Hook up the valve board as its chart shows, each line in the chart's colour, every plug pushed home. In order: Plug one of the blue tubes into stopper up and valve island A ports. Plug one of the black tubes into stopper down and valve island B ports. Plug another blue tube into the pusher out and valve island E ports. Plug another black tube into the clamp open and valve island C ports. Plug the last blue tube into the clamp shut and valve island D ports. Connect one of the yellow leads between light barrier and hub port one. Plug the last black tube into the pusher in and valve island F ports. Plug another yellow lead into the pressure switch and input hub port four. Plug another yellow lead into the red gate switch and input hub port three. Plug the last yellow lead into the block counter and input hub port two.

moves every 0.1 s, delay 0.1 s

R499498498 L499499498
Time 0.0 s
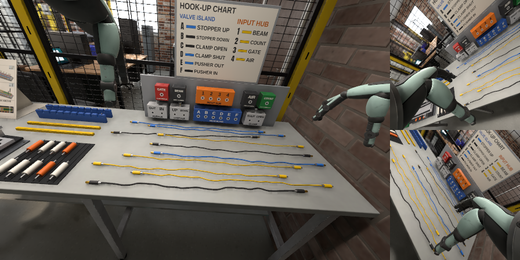C534 R580533309500600500472500596081t513490603i520589604m505590605e614504220 L471516299500600500529500404080t513510603i520411604m505411605e415491240 E483519

hold
Li501500500
Lm501500500
Li502500500m502500500
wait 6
Ri501500500
Rm501500500
Ri502500500m502500500
hold
hold
hold
hold
hold
R500499499 L499499499
Re502496503 Le499499502
R499499499e503492502 Le499496501
Re504489502 L500500499e498493500
R499500498e505487503 Le498493501
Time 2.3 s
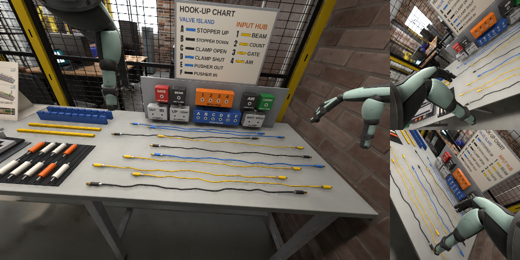C533 R580535310500600500472500596081t513490603i520589604m505590605e615504221 L471518300500600500529500404080t513510603i520411604m505411605e414493241 E483519

Re506484503 Le497491501
Re506482503 Le497489500
Re507481504 Le497488500
Re507481504 Le498488500
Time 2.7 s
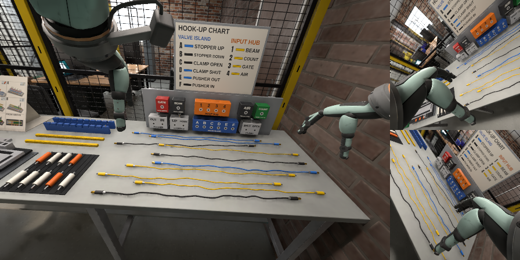C531 R578545315500600500471500596081t513490603i520589604m505590605e616507226 L469528305500600500529500404080t513510603i520411604m505411605e412497245 E483519

Re506481505 L499499498e498488500
Re506481505 Le498489500
Re506482505 Le499489500
Re506483505 L499499499e499489500
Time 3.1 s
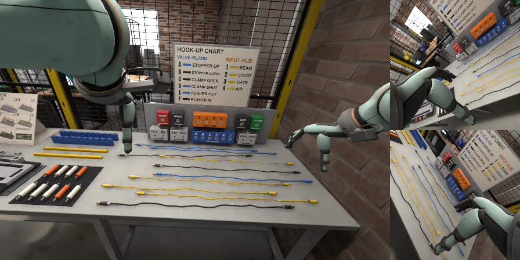C528 R576556322500600500471500596081t513490603i520589604m505590605e616510234 L467540311500600500529500404080t513510603i520411604m505411605e409503251 E483519

R499498498e505485505 Le499490500
Re504488505 L499498498e499492500
Re503491504 Le500494500
R500498499e503493503 L499498499e500495500
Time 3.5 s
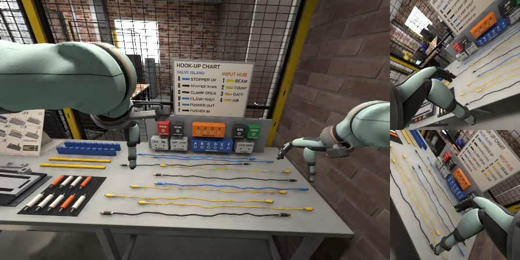C526 R575566327500600500471500596081t513490603i520589604m505590605e617513241 L466549316500600500529500404080t513510603i520411604m505411605e407508255 E483519

R500497499e502496502
hold
hold
hold
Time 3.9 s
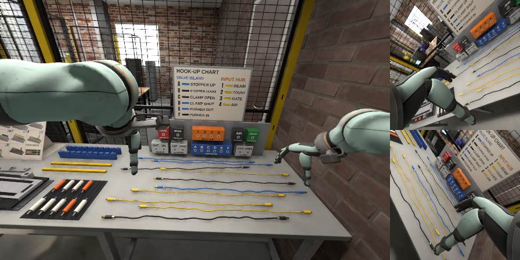C525 R574569328500600500471500596081t513490603i520589604m505590605e617514243 L465553318500600500529500404080t513510603i520411604m505411605e407510257 E483519

L499497498
hold
hold
Le497513508
Le494527516
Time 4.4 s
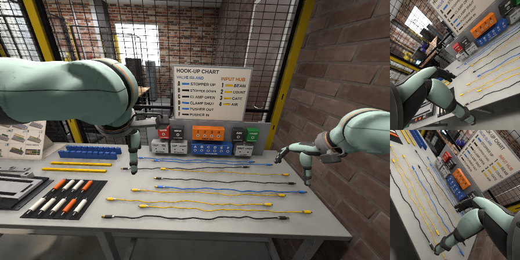C525 R574569328500600500471500596081t513490603i520589604m505590605e617514243 L465552318500600500529500404080t513510603i520411604m505411605e407509257 E483519

L499499499e495533519
Le499533519
Le501534518
Le502530515
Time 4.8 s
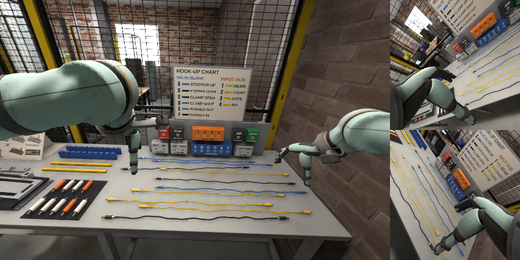C525 R574569328500600500471500596081t513490603i520589604m505590605e618514243 L465552318500600500529500404080t513510603i520411604m505411605e405522264 E483519

hold
hold
hold
R499498498
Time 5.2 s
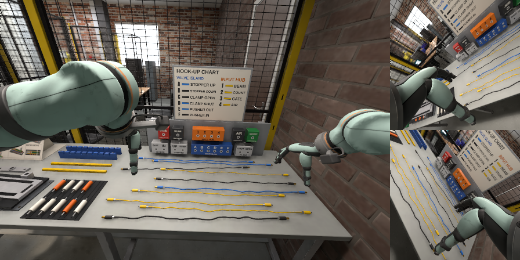C525 R574569328500600500471500596081t513490603i520589604m505590605e617514243 L465553318500600500529500404080t513510603i520411604m505411605e405530267 E483519

hold
R499502503t500505501i500492501m500494500 L496503500t500495501i500508501m500506500
R498510511500499500500t500511501i500486501m500489500 L492512501t500489501i500514501m500511500e495516502
R497517519501498499500t500511501i500486501m500488500 L488521503t500489501i500514501m500512500
R497523526501497499500t500513500i500489500m500488500 L484529506500499501500t500487500i500511500m500512500
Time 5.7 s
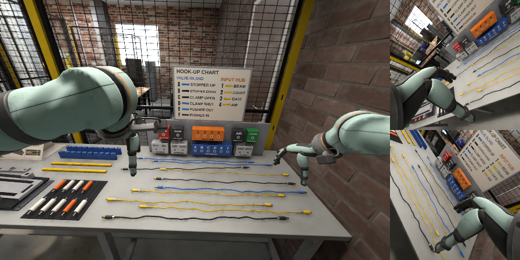C525 R574572331500600500470500595077t513494604i520581606m505585605e618516247 L463555318500600500529500404076t513506604i520418605m505416605e404533268 E483519

R496528531501497499500t500512500i500489500m500488500 L481535507t500488500i500511500m500512500
R496531535501497499500t500512500i500489500m500488500 L480538507500499501500t500488500i500511500m500512500e487537498
R496533537501497499500t500513500i500489500m500488500 L479540507t500487500i500511500m500512500
R496534537502497498500t500511500i500489500m500488500 L478541507500500501500t500489500i500511500m500512500
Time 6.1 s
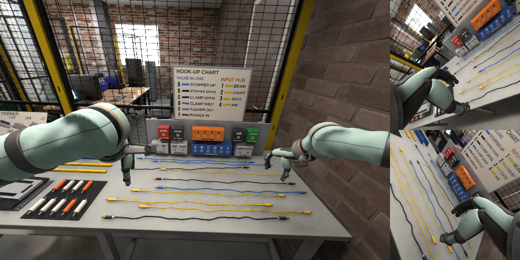C525 R573584345501600500466501594047t513509605i520567606m505570605e621528262 L456571322499600500531500405047t513491605i520433606m505430605e399546267 E483519

R495533537502497498500t500510500i500494500m500495500 L478540507500499502500t500490500i500506500m500505500
R495533536502496499500t500503500i500496500m500495500 L478541506t500497500i500504500m500505500
R496532535502496499500t500503500m500496500 L479540506500499501500t500497500m500503500
R496531535502497498500t500503499i500497499m500497499 L479538506t500497499i500503499m500503499e495533489
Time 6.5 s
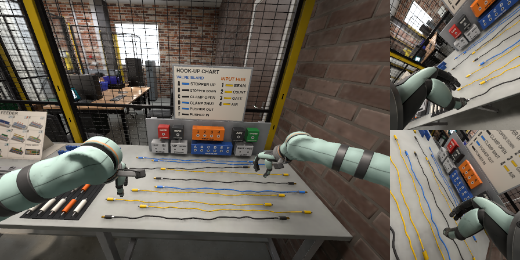C526 R571600361503600501461500592027t513520605i520558606m505560605e620549278 L446589325497600499531500405026t513480605i520442606m505440605e393561263 E483519

R496528531502498498500t501513497i499493498m500493498 L481534506500500501500t501488497i499507498m500506498
R497523525502498499500t500501500i501500500m500499500 L485528505500500501500t500497499i500502499m500502499
R498514517i500502501 L490518502t501492498i500503499m500504499
R499504507501499499500 L495507499t499505501i501496501m500498501
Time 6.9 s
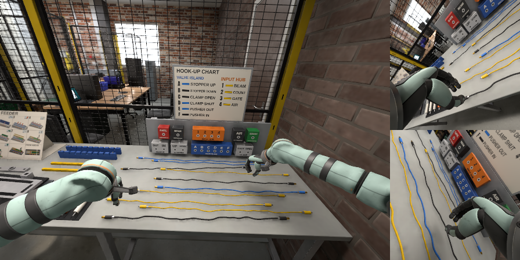C525 R570613375504600502457500590014t513527603i519553604m505554604e613563288 L439605328495600498532500405014t513473603i519447604m505445604e392573258 E483519

hold
R499498498501500500500t500499500m500501500 Lt499506502
L500498499
hold
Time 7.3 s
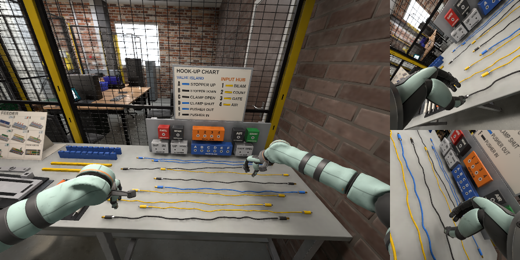C525 R570615377505600502456500590022t513522604i520557606m505556605e611565290 L437608329495600499532500405020t513477604i520444605m505444605e391575258 E483519

hold
R500497499
R500495498 L499496498
R499495498
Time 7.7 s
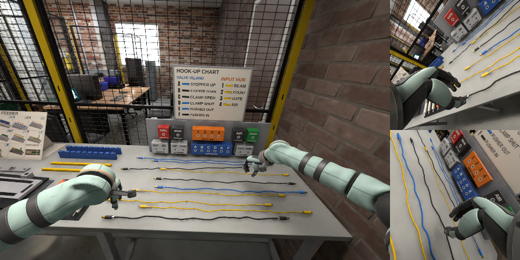C525 R570615377505600502456500590022t513522604i520557606m505557605e611565290 L437608329495600499532500405022t512478605i520443605m505443605e391575258 E483519

hold
hold
hold
B503499498
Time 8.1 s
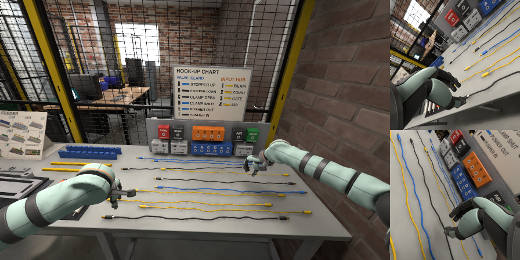C525 R570614377505600502456500590022t513522604i520557606m505557605e611564290 L437607329495600499532500405022t512478605i520443605m505443605e391574258 E483519

B511498493
B522497487
B532495481
B540493476
